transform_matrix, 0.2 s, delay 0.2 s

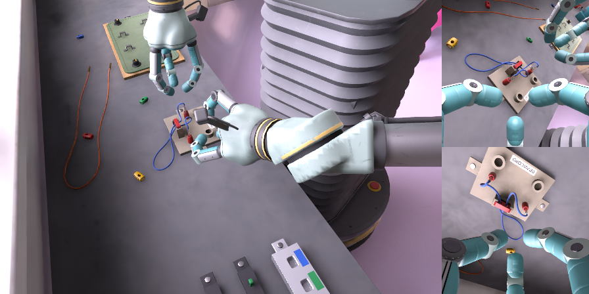R 461 -136 151, 13 3 -99, 39 92 8, 20, tips 0 -18 147, 16 9 147, -16 9 146. L 497 -12 130, -5 -88 -47, -37 -42 83, 30, tips 0 23 132, 20 -11 132, -20 -11 132. Base. Camera 753 303 527, -44 -50 -74, -68 73 -8
right matrix: -0.914 0.386 0.127 0.461 0.393 0.919 0.030 -0.136 -0.105 0.077 -0.991 0.151; gripper: 0.020; thumb: 0.000 -0.018 0.147; index: 0.016 0.009 0.147; middle: -0.016 0.009 0.146
left matrix: 0.928 -0.369 -0.052 0.497 -0.216 -0.419 -0.882 -0.012 0.304 0.830 -0.468 0.130; gripper: 0.030; thumb: 0.000 0.023 0.132; index: 0.020 -0.011 0.132; middle: -0.020 -0.011 0.132
base: 0.000 0.000 0.000

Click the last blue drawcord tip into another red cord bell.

right matrix: -0.914 0.386 0.125 0.460 0.392 0.919 0.029 -0.143 -0.103 0.075 -0.992 0.165
left matrix: 0.928 -0.369 -0.051 0.498 -0.216 -0.419 -0.882 -0.011 0.304 0.829 -0.468 0.131; index: 0.020 -0.012 0.132; middle: -0.020 -0.012 0.132
